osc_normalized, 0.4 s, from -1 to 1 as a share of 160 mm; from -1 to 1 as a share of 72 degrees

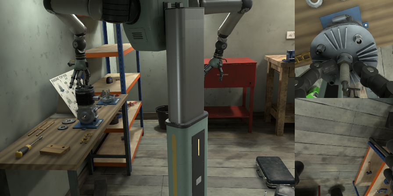R 94 -635 202, 26 5 -96, 62 76 21, 117, tips 0 -68 145, 23 67 147, 0 67 147, -23 67 147. L 554 83 260, 0 0 -100, 24 -97 0, 24, tips 0 23 145, 23 -88 141, 0 -19 146, -23 -79 144. Base. Camera -784 1034 596, 64 -72 -27, -76 -65 -5

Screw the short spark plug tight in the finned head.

[0.000, 0.000, 0.000, 0.000, 0.000, 0.000, -0.87, 0.000, 0.000, 0.000, 0.000, 0.000, 0.000, 0.000, 0.000, 0.000, 0.000, 0.000, 0.000, -0.006, 0.004, 0.011, -0.001, -0.006, 0.678, 0.51, 0.000, -0.007, 0.000, 0.000, -0.061, -0.055, 0.000, 0.000, 0.000, 0.000, -0.088, -0.062, 0.000, 0.000, 0.000]
